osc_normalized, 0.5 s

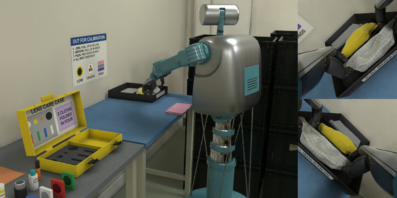R 671 -210 863, -9 4 -100, 91 40 -6, 0, tips 17 41 123, 22 57 125, 5 56 124. L 616 -36 862, -5 -9 -99, -97 -23 7, 1, tips 17 -41 123, 21 -58 125, 4 -56 124. Base. Camera -939 1731 1462, 64 -72 -26, -75 -66 1

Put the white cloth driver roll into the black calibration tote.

[0.003, -0.003, -0.050, 0.002, 0.019, 0.001, 1.00, 0.000, 0.000, 0.000, 0.000, 0.000, 0.000, 0.000, 0.000, 0.000, 0.003, 0.003, -0.047, 0.000, 0.000, 0.000, 1.00, 0.000, 0.000, 0.000, 0.000, 0.000, 0.000, 0.000, 0.000, 0.000, 0.000, 0.000, 0.000]
